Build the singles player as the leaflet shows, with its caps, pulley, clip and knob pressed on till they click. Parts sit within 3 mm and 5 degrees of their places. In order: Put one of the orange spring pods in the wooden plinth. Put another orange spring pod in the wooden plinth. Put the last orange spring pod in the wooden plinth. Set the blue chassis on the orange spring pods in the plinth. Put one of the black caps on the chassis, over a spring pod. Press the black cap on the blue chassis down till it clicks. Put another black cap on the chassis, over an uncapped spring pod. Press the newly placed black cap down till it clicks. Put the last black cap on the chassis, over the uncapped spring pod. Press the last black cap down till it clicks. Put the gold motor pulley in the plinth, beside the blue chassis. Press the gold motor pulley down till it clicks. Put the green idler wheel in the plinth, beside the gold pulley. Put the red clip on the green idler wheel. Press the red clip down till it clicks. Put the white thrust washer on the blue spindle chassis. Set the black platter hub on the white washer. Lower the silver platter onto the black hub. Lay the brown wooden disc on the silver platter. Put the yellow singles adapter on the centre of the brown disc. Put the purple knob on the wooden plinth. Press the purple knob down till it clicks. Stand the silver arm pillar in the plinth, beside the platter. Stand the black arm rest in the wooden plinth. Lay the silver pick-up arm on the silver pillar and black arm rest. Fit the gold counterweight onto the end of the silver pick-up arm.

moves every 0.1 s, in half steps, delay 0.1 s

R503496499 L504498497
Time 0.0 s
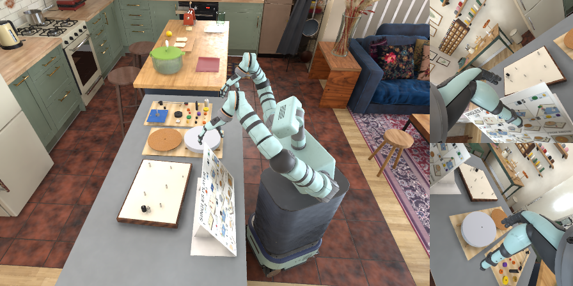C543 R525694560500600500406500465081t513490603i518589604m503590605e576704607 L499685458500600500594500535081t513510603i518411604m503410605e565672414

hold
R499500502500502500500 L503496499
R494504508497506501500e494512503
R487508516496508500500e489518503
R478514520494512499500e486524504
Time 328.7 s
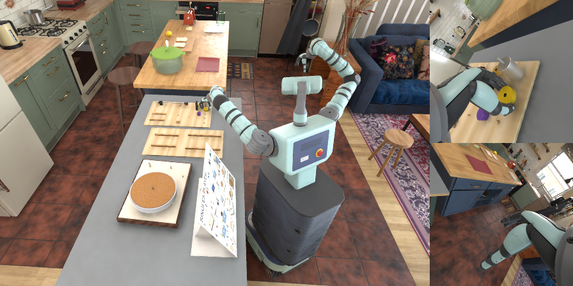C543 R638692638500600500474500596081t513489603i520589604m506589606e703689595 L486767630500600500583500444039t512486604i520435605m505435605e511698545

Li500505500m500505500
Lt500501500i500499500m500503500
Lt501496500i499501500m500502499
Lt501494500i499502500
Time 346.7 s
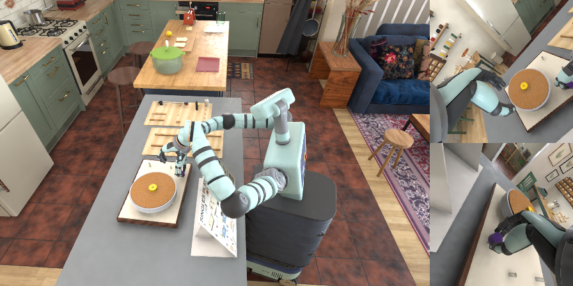C543 R462753468500600500455500410021t513522605i521555605m506555605e521724540 L459692431500600501599500488043t512488604i520433605m506433605e521680373

hold
hold
R504498505
hold
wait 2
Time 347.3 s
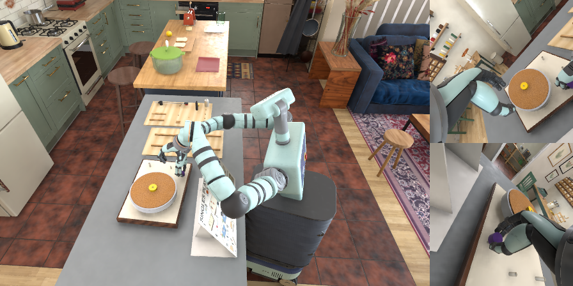C543 R462753469500600500455500410021t513522605i521555605m506555605e521725541 L459692431500600501599500488043t512488604i520433605m506433605e521680373

R504498502
R505502503502500501500
R505504503
R504506502
R504506502
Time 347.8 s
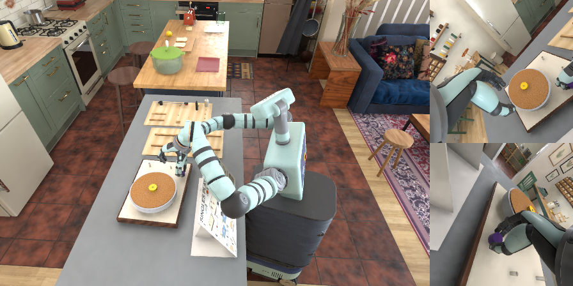C543 R462754469500600501455501411021t513522605i521555605m506555605e521725541 L459692431500600501599500488043t512488604i520433605m506433605e521680373

R504506502
R504508502
R504508502
R504504502
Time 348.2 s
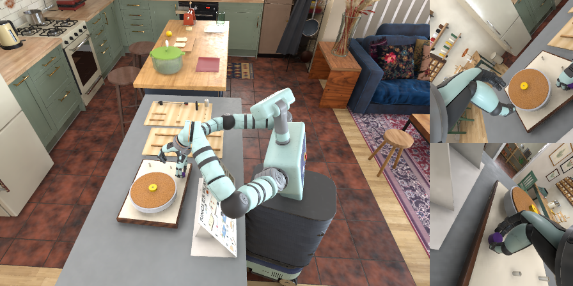C543 R462757469500600501455501411021t513522605i521555605m506555605e521726541 L459692431500600501599500488043t512488604i520433605m506433605e521680373

hold
hold
Rt501505498m500498499
R504498502t500502500i500499500m500499500
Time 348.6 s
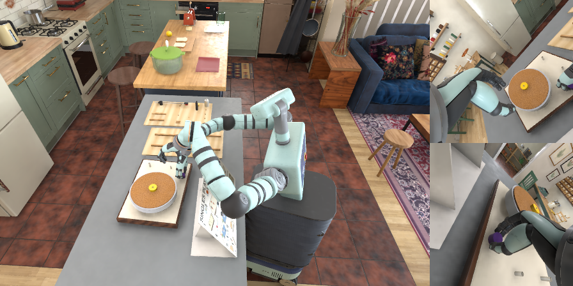C543 R462758469500600501455501410020t513522605i521555605m506555605e521727541 L459692431500600501599500488043t512488604i520433605m506433605e521680373

Rt500499500i500501500m500501500
Rt500499500i500501500m500501500
Rt500498500i500502500m500502500
Rt500497500i500503500m500503500
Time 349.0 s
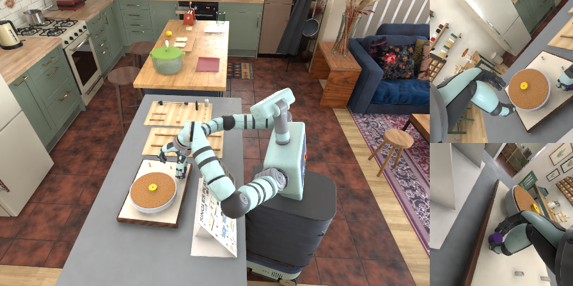C543 R462758469500600501455501411023t514521605i521556606m506556606e521727541 L459692431500600501599500488043t512488604i520433605m506433605e521680373

Rt500496500i500505500m500505500
Rt500497500
Rt499499500i499502500
hold
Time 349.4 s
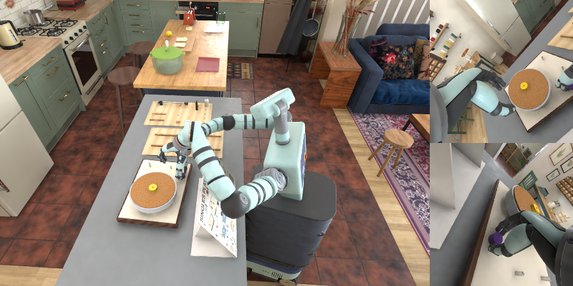C543 R462758469500600501455501411031t513517605i521560606m506561606e521727541 L459692431500600501599500488043t512488604i520433605m506433605e521680373

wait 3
Rm500499500
hold
R504484502
R504472502t500503500i500497500m500497500
R504476502t500506500i500494500m500494500
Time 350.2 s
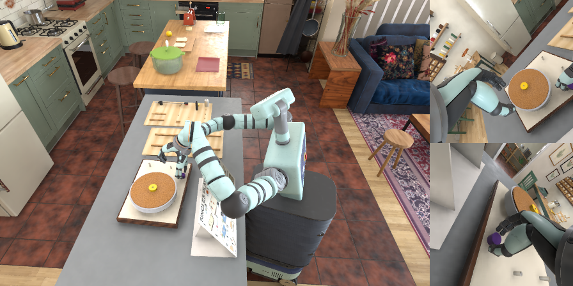C543 R462756469500600501455500411031t513517605i520561606m506561606e521727541 L459692431500600501599500488043t512488604i520433605m506433605e521680373

R504488502t500506500i500494500m500494500
Rt500506500i500494500m500494500
Rt500505500i500494500m500494500
R503498499t500505500i500494500m500494500
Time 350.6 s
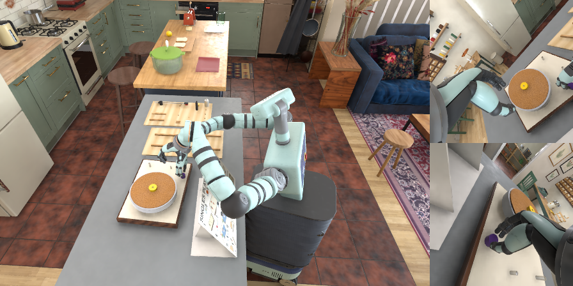C543 R462754469500600501455501411017t513524605i520553606m506553606e521725541 L459692431500600501599500488043t512488604i520433605m506433605e521680373

Rt500505500i500494500m500494500
R504500502t500505500i500493500m500494500
Rt500506500i500493500m500494500
Rt500506499m500495499
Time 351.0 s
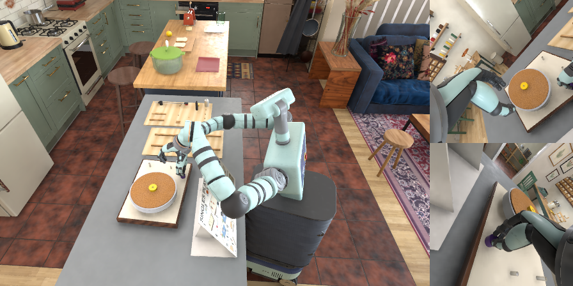C543 R462754469500600501455501411003t513530605i520546606m506546606e521725541 L459692431500600501599500488043t512488604i520433605m506433605e521680373

R504500502t500506499
R504502502i499497499m500497499
R504504502t500507498i499495498m499496498
R502510501t501511496i498494497m499494497
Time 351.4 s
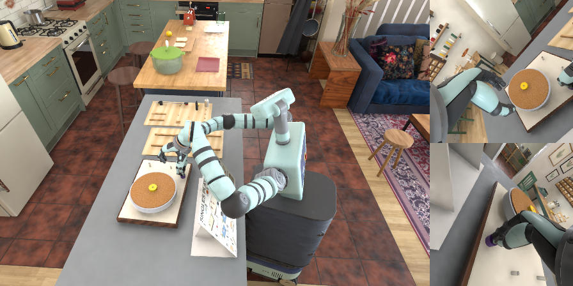C543 R462755469500600501455500411000t513534605i520543606m506542605e521725541 L459692431500600501599500488043t512488604i520433605m506433605e521680373

R502516501
R502522501
R500526500502500501500
hold
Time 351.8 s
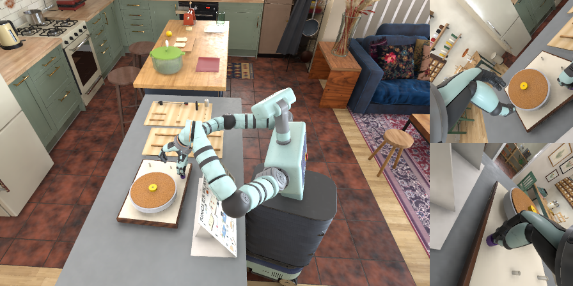C543 R463755469499600500455500411000t512536604i519541605m505541605e521726541 L460691432500600501599500488043t512488604i520433605m506433605e521680373

hold
R497512501
R498494504500502500500
R503470515500510500500
